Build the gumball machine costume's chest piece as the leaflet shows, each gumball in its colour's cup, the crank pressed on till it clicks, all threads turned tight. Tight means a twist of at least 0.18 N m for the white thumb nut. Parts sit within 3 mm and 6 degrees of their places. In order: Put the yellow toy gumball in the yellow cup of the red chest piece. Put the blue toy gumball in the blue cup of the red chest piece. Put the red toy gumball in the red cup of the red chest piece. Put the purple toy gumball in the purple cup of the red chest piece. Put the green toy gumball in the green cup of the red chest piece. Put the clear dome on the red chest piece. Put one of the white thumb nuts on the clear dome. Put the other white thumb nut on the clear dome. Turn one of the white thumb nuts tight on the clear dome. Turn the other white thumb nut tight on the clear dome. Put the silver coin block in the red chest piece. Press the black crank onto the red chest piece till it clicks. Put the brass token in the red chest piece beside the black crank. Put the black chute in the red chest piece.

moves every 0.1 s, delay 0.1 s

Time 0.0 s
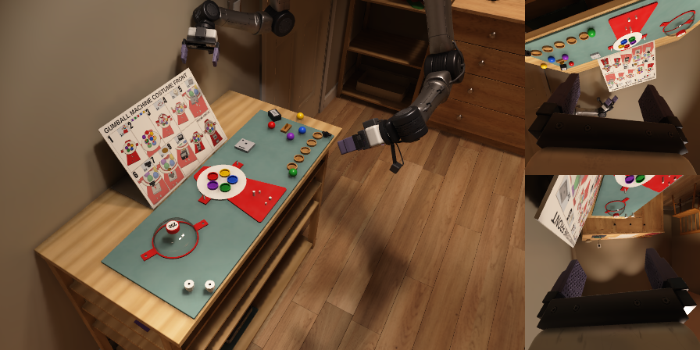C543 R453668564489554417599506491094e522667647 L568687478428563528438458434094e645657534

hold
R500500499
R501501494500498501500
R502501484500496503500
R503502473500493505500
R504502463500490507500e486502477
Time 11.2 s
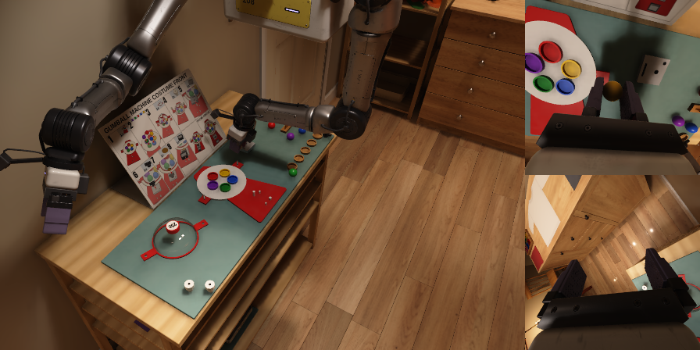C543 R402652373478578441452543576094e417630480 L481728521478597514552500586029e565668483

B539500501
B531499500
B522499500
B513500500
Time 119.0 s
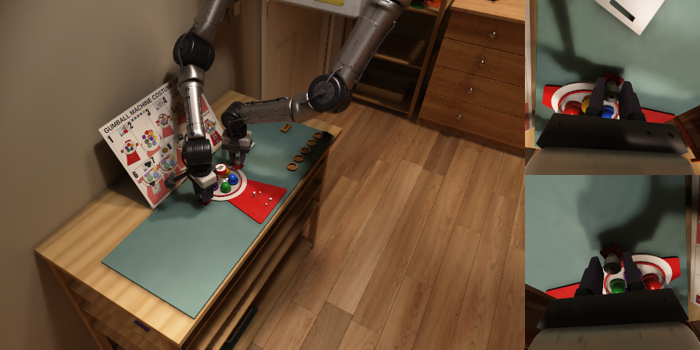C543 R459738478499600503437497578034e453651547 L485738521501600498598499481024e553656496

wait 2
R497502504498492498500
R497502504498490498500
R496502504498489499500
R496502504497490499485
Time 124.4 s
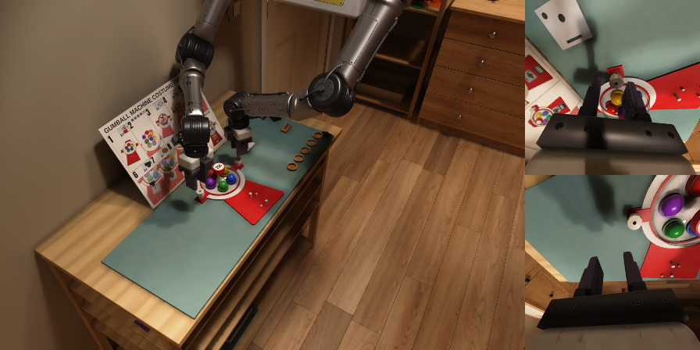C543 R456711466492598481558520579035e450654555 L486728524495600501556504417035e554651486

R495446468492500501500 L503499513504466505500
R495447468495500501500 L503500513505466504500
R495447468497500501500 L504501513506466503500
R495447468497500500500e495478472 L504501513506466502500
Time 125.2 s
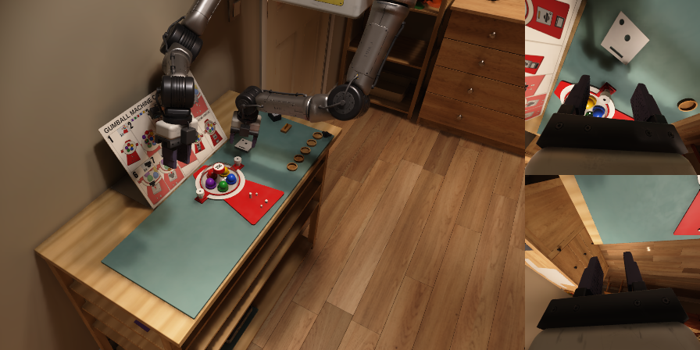C543 R451667439490594467557533575035e446637535 L489729534483598506599516503066e569663498

R496464478495500501500 L503503513508466500500
R497476486496500501500 L504504513508466499500
R499489494 L505505514509467499500
R499497498 L504505514509467499500
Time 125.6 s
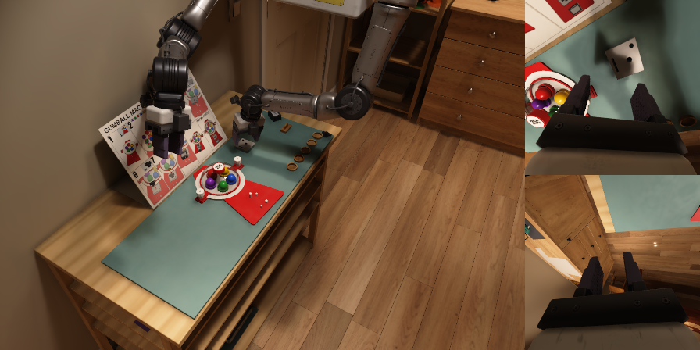C543 R450655433489592461556538574035e446632529 L491730540480598510585512552066e575668509

L504505513509468499500
L503504512508471499500
R500500500 L502504508507478499500
L502503506505486499500
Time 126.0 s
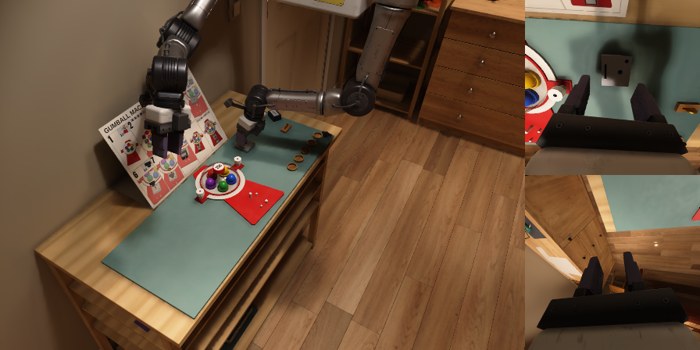C543 R450656432489592461556538573035e446632529 L492732545478597513557502582066e580671519

L501501502502493499500
L500500501
hold
hold
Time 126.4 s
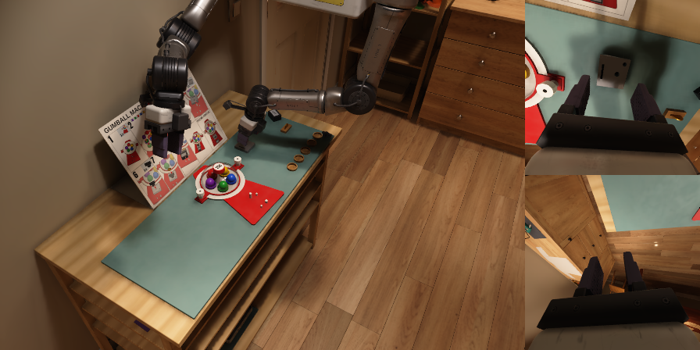C543 R450655432489592461556538573035e446632529 L492733545478597513552500586066e581671521

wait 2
L499504500
L498509501
L496514502
L495518502
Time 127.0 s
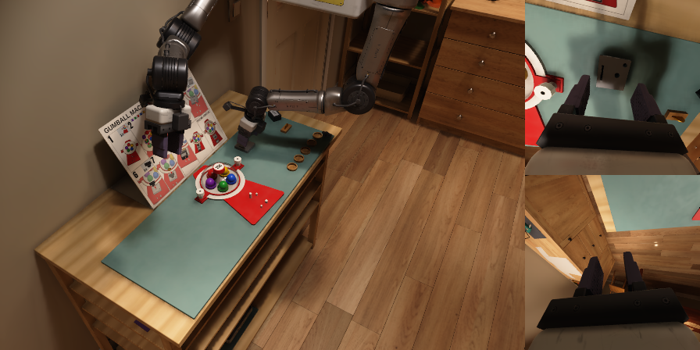C543 R450656432489592461556538573035e446632529 L492735546478597513552500586066e579671521

L495519502
L497517502500500500483
L498511502
L498506501
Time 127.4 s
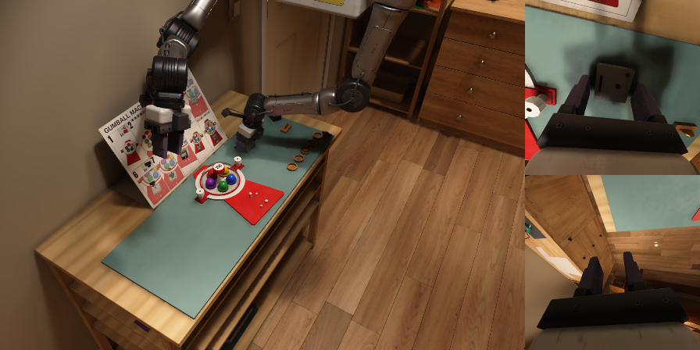C543 R450656432489592461556538573035e446632529 L490743547478597513552500586066e575670523

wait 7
L501501500
hold
hold
L501495499500501500500
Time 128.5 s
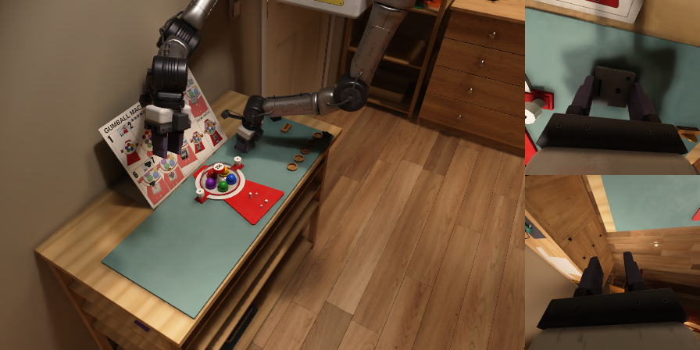C543 R450655432489592461556538573035e446632529 L490743547478597513552500586054e575670524

L501488496499504500500
L500479487496509502500
L500476476493515504500
L501478465490523505500
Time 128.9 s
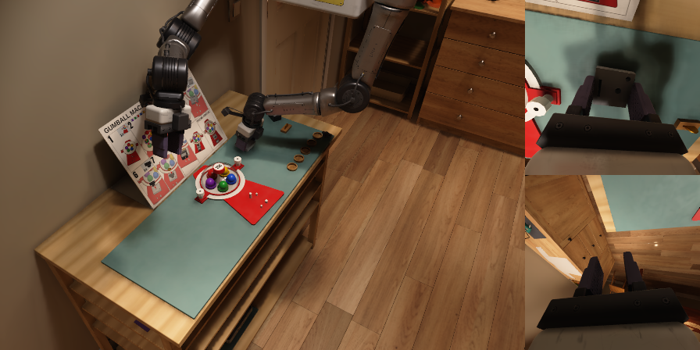C543 R450656433489592461556538573035e446632529 L490737543477597511559505580054e578670517

L502483458487528505500
L502486455485530505500
L502489455485530505500
L502492454486530503500
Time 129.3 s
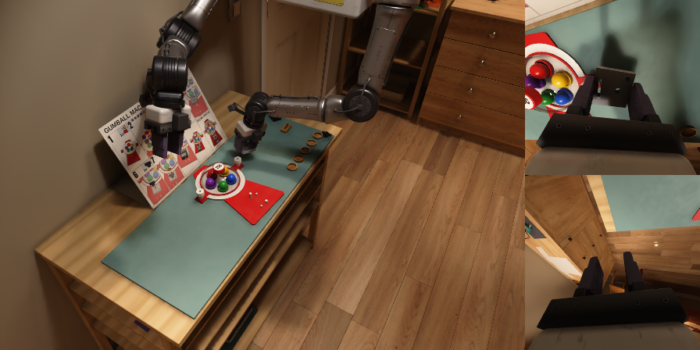C543 R450655432489591461556538573035e446632529 L491730526473596503585523548054e580666499

L502494454487530500500
L503496455490531496500
L504498457494531492500
L504500458499531488500
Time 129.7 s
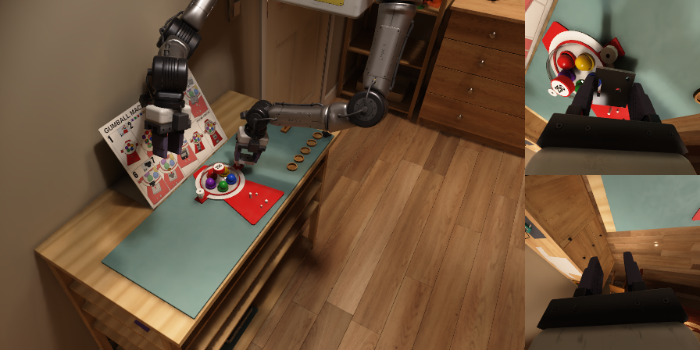C543 R450656432489591461556538573035e446632529 L492728507474597499597526502054e577657481

L505501461503530485500
L505503464506529484500
L506506467509528484500
L505509472510524486500
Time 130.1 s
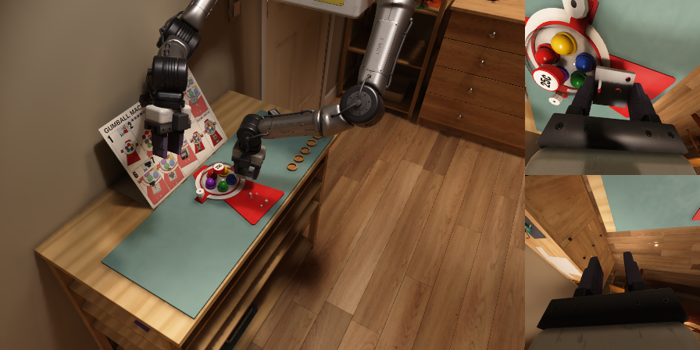C543 R450655432489591461556538573035e446632529 L494729490497599510592506461054e566647472

L504513478509518489500
L502514487506511493500
L501512494503506497500
L501507498
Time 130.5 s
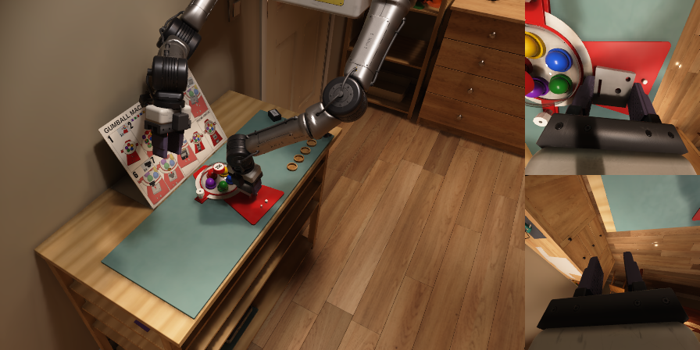C543 R450656432489592461556538573035e446632529 L495734482515597520581500442054e557646476

hold
L500500500500500500500
hold
hold
hold
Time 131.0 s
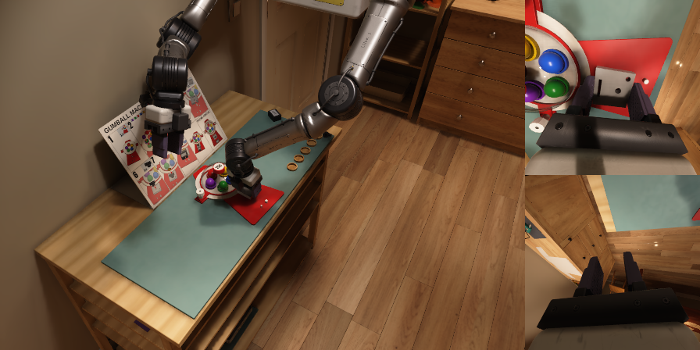C543 R450656432489592461556538573035e446632529 L495735482515597520581500441054e557646477

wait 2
L499501499501500500500
L498503499
L498504500
L498504500
L499505500
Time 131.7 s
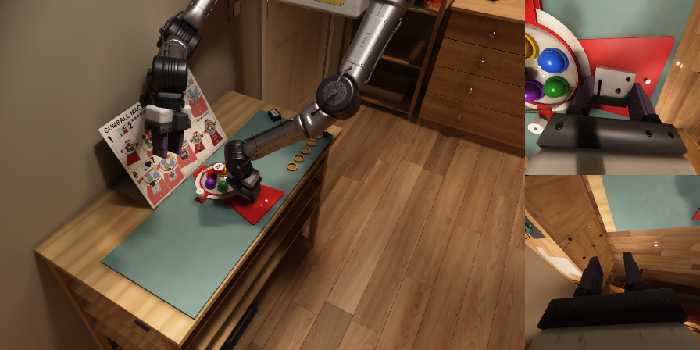C543 R450656432489592461556538573035e446632529 L495737482515597521581500441054e555646478

L500505500
L500505500
L500505500
L500505500
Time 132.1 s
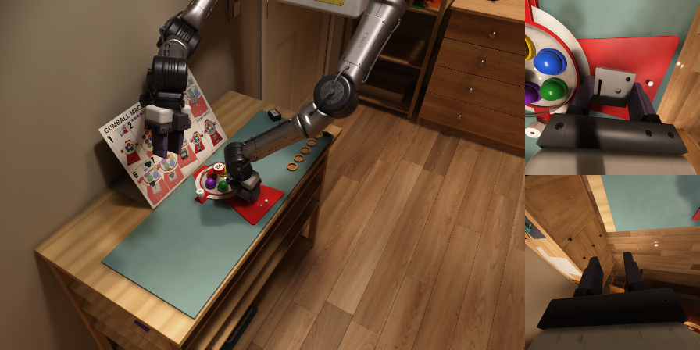C543 R450656432489592461556538573035e446632529 L495739482515597521581500441054e553647480

L500505500
L500505499
L500504500
L500504500
